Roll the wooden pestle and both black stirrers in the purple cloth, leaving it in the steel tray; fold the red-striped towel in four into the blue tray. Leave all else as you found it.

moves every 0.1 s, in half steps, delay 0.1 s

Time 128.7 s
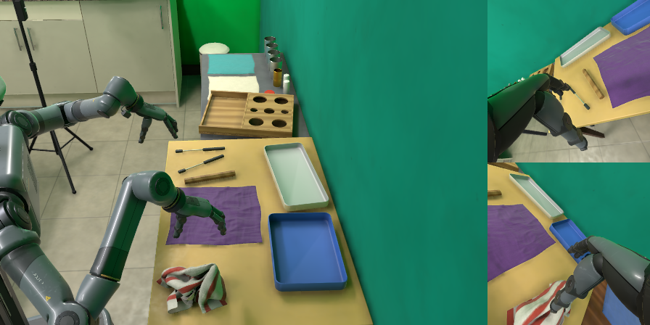C537 R477723472499600500593501537096t517487622i529606624m506607625r482607621e415727400 L433724583500600499407500463096t517513622i529394623m506393625r482393621e340721614

hold
R500496500 L500498500
R500490500e500490500 L500490500e500490500
R500480500e498478500 L500478500e500478500
R500470500e498468500 L500468500e498468500
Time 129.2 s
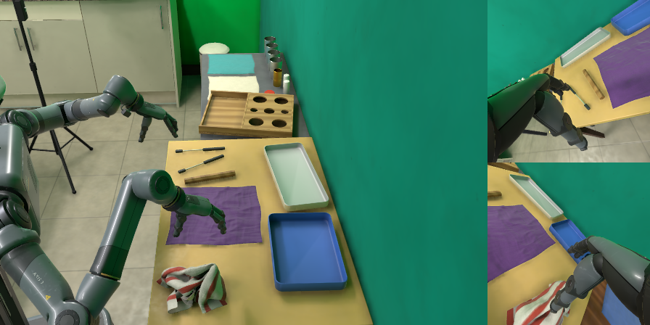C537 R477722472499600500593501537096t517487622i529606624m506607625r482607621e415726400 L433722583500600499407500463096t517513622i529394623m506393625r482393621e341720614

R498460500e500460500 L498462500e498460500
R500452500e502456500 L498454500e502456500
R500446500e506452502 L500446500e506454500
R500452500e502456500 L500452500e504456500
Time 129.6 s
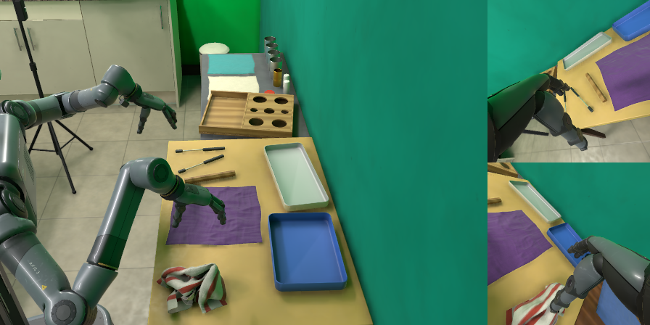C537 R477712472499600500593501537096t517487622i529606624m506607625r482607621e415717400 L433713583500600499407500463096t517513622i529394623m506393625r482393621e341711614

R500456500e500458500 L500456500e502458500
R500458500e500460500 L500458500e500458500
R500460500e498460500 L500460500e500458500
R500460500e498460498 L500460500e498458500
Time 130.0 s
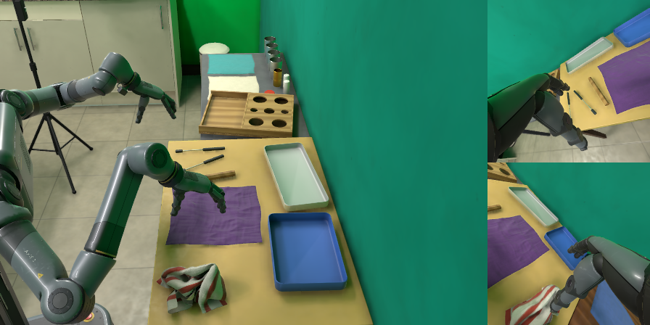C537 R477702472499600500593501537096t517487622i529606624m506607625r482607621e416707400 L433703583500600499407500463096t517513622i529394623m506393625r482393621e341702614

R498458500e500458500 L500458500e500458500
R498456500e500458500 L500456500e500458500
R500456500e500458500 L500456500e500458500
R500458500e500458500 L500458500e500458500
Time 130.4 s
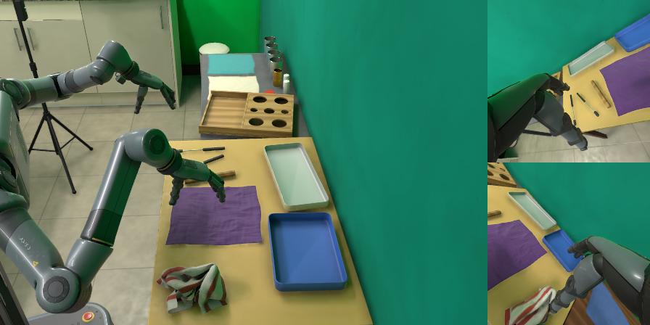C537 R477693472499600500593501537096t517487622i529606624m506607625r482607621e416698400 L433693583500600499407500463096t517513622i529394623m506393625r482393621e341692614

R500458500e500458500 L500458500e500458500
R500460500e500458498 L498460500e500458500
R500464500e498462498 L498464500e498462500
R500462500e498462500 L500460500e500462500
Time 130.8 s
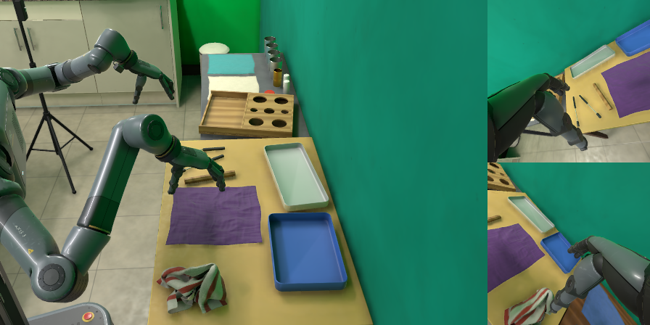C537 R477684472499600500593501537096t517487622i529606624m506607625r482607621e416689400 L433684583500600499407500463096t517513622i529394623m506393625r482393621e341683614

R500458500e500460500 L500458500e500458500
R500460498e500460500 L500460500e500460500
R500460498e500460500 L500460498e500460500
R498460500e500460500 L500460500e500460500
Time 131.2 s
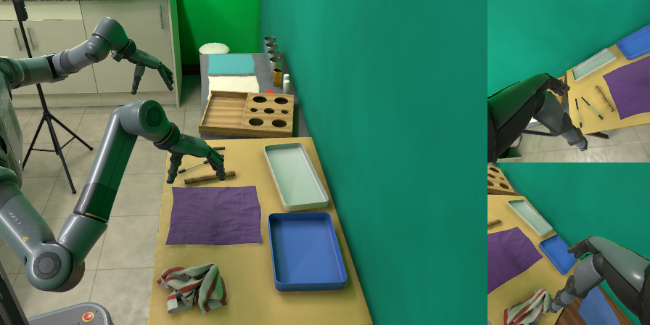C537 R477675472499600500593501537096t517487622i529606624m506607625r482607621e416680400 L433675583500600499407500463096t517513622i529394623m506393625r482393621e341674614

R498464500e498462500 L500464500e498462500
R500472500e494466498 L500474500e494466500
R500484500e496478498 L500484500e494478500
hold
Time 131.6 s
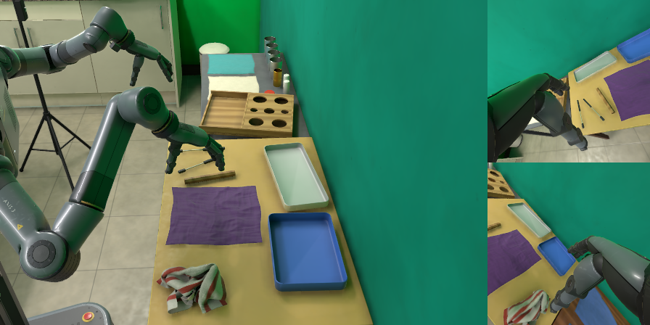C537 R477668472499600500593501537096t517487622i529606623m506607625r482607621e415672400 L433668583500600499407500463096t517513622i529394623m506393625r482393621e341666614

hold
hold
L500498500
hold
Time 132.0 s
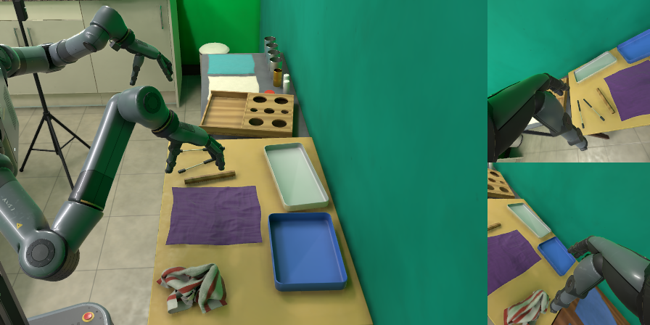C537 R477668472499600500593501537096t517487622i529606624m506607625r482607621e415671400 L433668583500600499407500463096t517513622i529394623m506393625r482393621e340665614

B501500501
B504500507
B509500519
R504500504 L502502502 B516500532
B522501544
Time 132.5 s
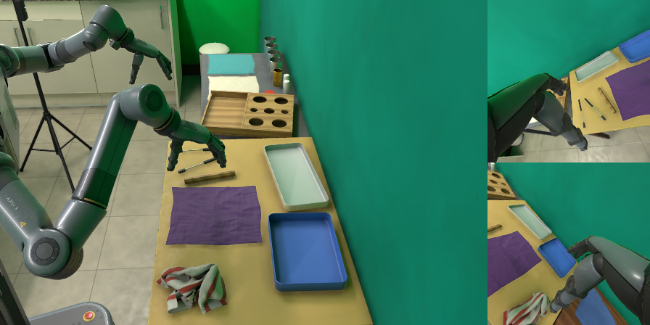C537 R479667475499600500592501539096t517487622i529606624m506607625r482607621e418671402 L432668585500600500408500461096t517513622i529394623m506393625r482393621e339665615

R504502510 L504504508 B528501554
L501502508 B532502562
B536502568
B538503573
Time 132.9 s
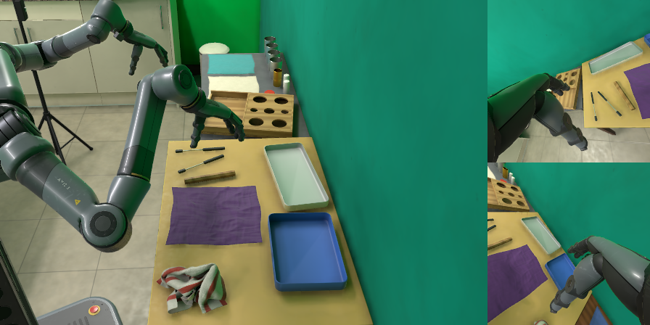C537 R490668505499600500585501552096t517487622i529606623m506607625r482607621e441671423 L427668606500600499415500447096t517513622i529394623m506393625r482393621e330665620

L498500501 B539503575
B540503576
R499498504 B539503572
B537503569
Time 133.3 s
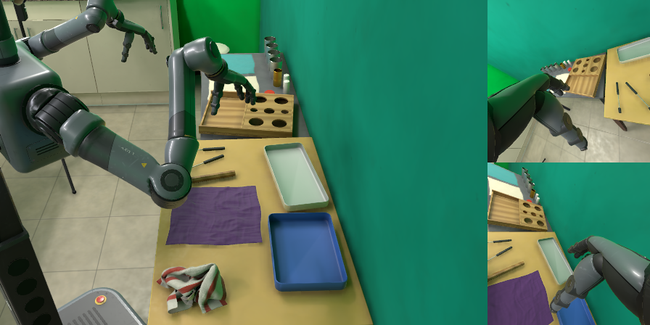C537 R497668550499600500571501571096t517487622i529606623m506607625r482607621e469671459 L412668634500600499429500429096t517513622i529394623m506393625r482393621e314665625

B534502564
B531502557
R499498494 B526502548
B520501538
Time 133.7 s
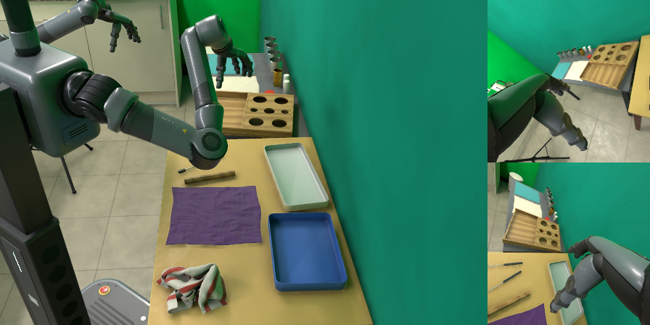C537 R495668590499600499555501583096t517487622i529606623m506607625r482607621e485671495 L395668655500600499445499417096t517513622i529394623m506393625r482393621e301665627

L501498496 B514501525
B507501513
R500498490 L504496493 B502501503
B501501493
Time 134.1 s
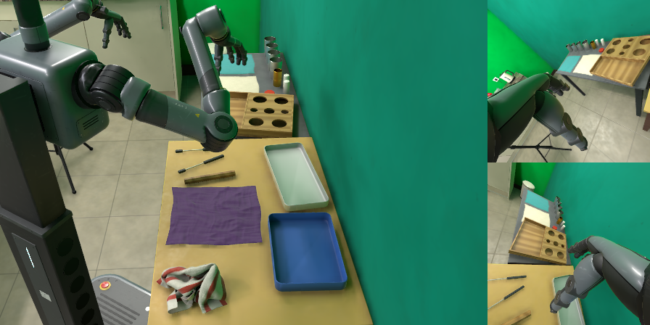C537 R491668607499600499548501588096t517487622i529606623m506607625r482607621e490671511 L386669664500600499452499412096t517513622i529394623m506393625r482393621e295665627

B502501482
R502500501 B503501471
R505502504 B503501462
R506502499 L504500501 B504501454
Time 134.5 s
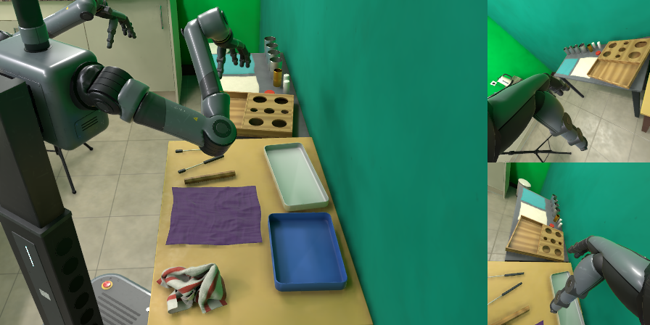C537 R495667601500600499552501585096t517487622i529606623m506607625r482607621e490671506 L393668662501600499448500414096t517513622i529394623m506393625r482393621e301665631

B505500446
B506500438
L501500498 B506500432
R501500498 B507500427
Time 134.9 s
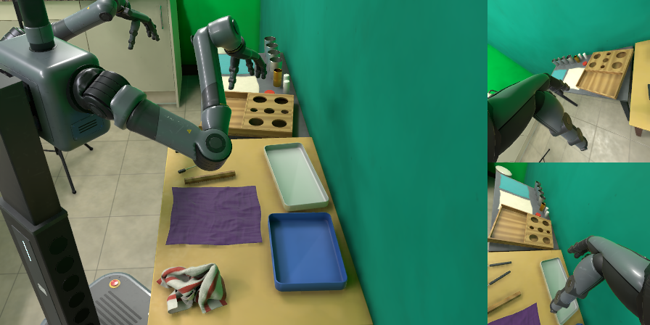C537 R508668581499600499565501576096t517487622i529606623m506607625r482607621e487671488 L416668658500600499435500424096t517513622i529394623m506393625r482393621e320665642

L503500499 B508500423
B508500418
B508500417
B508500417
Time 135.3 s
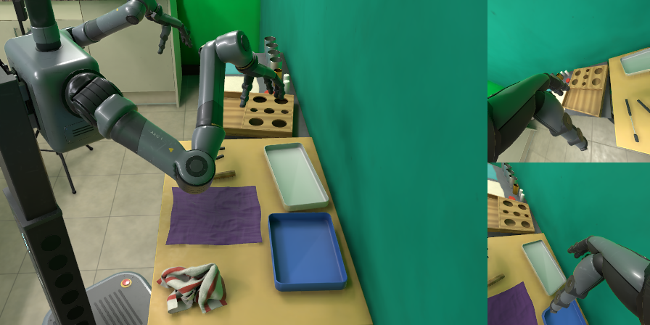C537 R519668550499600500580501560096t517487622i529606623m506607625r482607621e478671464 L448668646500600499420499440096t517513622i529394623m506393625r482393621e350665651

B508500418
B508500420
B507500424
B507500429
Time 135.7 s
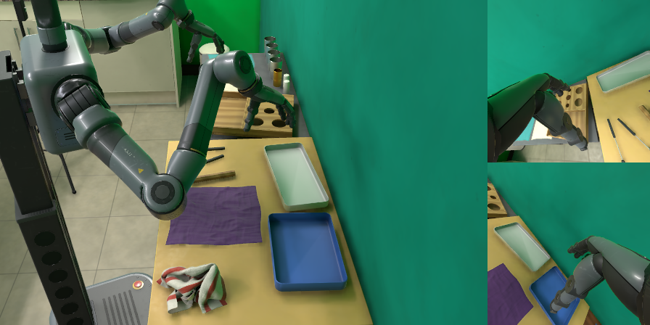C537 R523668515499600500592501539096t517487622i529606623m506607625r482607621e462671442 L477668625500600499408500461096t517513622i529394623m506393625r482393621e384665654

B507500436
B506500443
L498500502 B505500450
R498498502 B504500460
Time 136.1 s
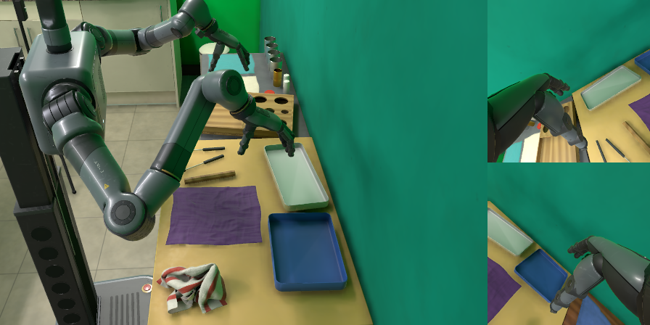C537 R520668486499600500598501520096t517487622i529606623m506607625r482607621e446671426 L496668603500600499402499480096t517513622i529394623m506393625r482393621e411665650

R499498504 L497498503 B503501470
B502501480
L499500504 B502501490
R501498504
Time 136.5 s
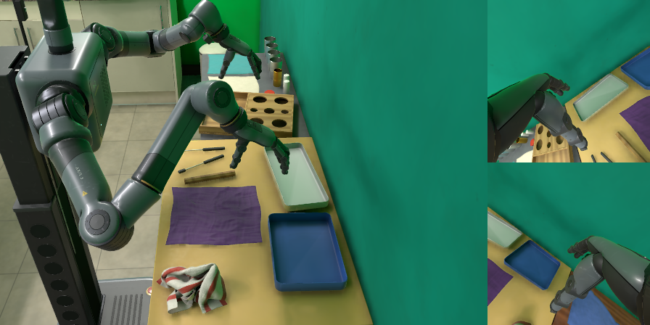C537 R516668473499600500599501510096t517487622i529606623m506607625r482607621e437671420 L504668591500600499401500490096t517513622i529394623m506393625r482393621e424665646

R501500504
L499500502
hold
hold
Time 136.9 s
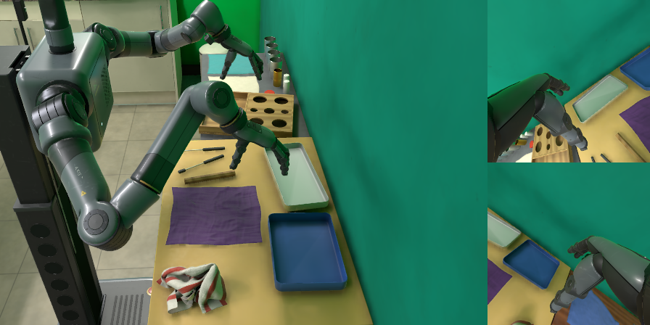C537 R517668472499600500600501509096t517487622i529606623m506607625r482607621e437671420 L505668591500600499400500490096t517513622i529394623m506393625r482393621e424665646

L499500498
hold
hold
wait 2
B500500500 E509506
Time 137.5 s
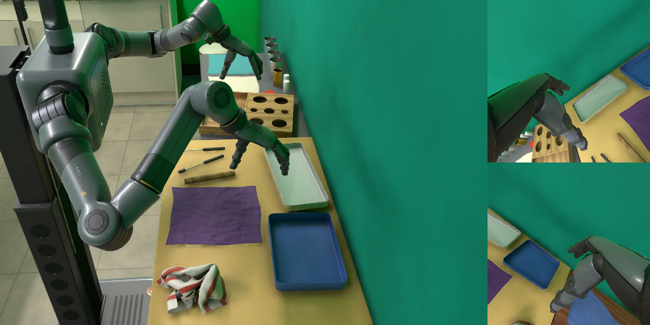C537 R517668473499600500600501510096t517487622i529606623m506607625r482607621e437671420 L505668591500600499400500490096t517513622i529394623m506393625r482393621e424665646

E531523
E559543
E577556
E574554
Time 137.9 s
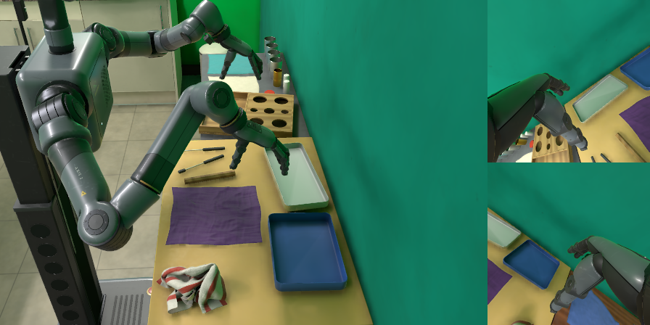C537 R517668472499600500600501510096t517487622i529606623m506607625r482607621e437671420 L505668591500600499400500490096t517513622i529394623m506393625r482393621e424665646

E551537
hold
hold
hold
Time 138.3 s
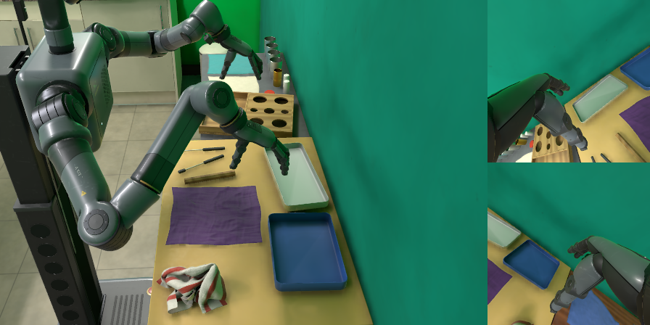C537 R517668473499600500600501510096t517487622i529606623m506607625r482607621e437671420 L505668591500600499400500490096t517513622i529394623m506393625r482393621e424665646

hold
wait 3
Lm500507500r500502500
Lm500533495r502520501
Li500501500m500556474r504551488
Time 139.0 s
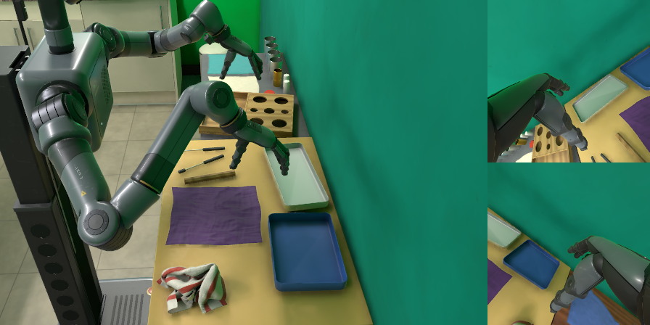C537 R517668472499600500600501510096t517487622i529606623m506607625r482607621e437671420 L505668591500600499400500490096t517513622i529394623m506397625r482394621e424665646

Lm500553458r505563459
Lm500531460r503546449
Lm500510476
Lm500503491
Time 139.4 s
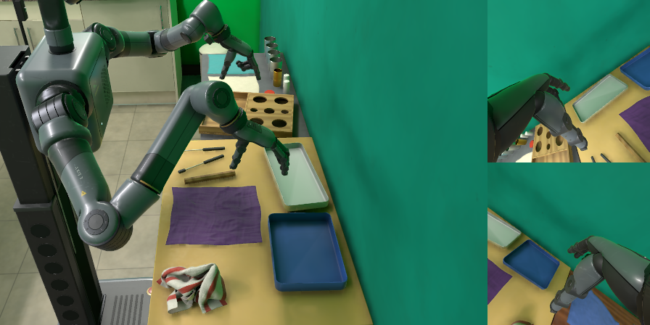C537 R517668472499600500600501510096t517487622i529606623m506607625r482607621e437671420 L505668591500600499400500490071t517513622i529395624m506455583r487460579e424665646

Lm500501494r500501494
R500502500t500502501i500498501m500497500r500497500 L500502500t500498501i499508502m500500496r500499496
R496508502t500508502i499492501m500492500r501492500 L496510502500502500500t500492502i499513502
R490520503t500511501i499489501m500488500r501488500 L490524503500506500500t500489502i499516499r500499498
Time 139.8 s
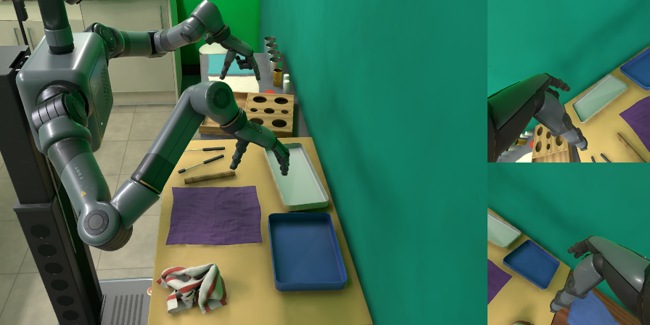C537 R517668473499600500600501510096t517488622i529605624m506606625r482605621e437671420 L505669591500600499400500490068t517512622i529399625m506456575r487460568e424665646

R482538504t500510501i499489500m500488500r501488500 L481546508500514500500t500489501i499512496
R473556505t500512500i499489500m500488500r501488500 L475566512500520500500t500489498i500510490
R467570507t500512500i499488500m500488500r501488500 L468580515500522500500t500490493i499511486
R463578508t500512500i499488500m500488500r501488500 L466588515500524500500t500489487i499510488
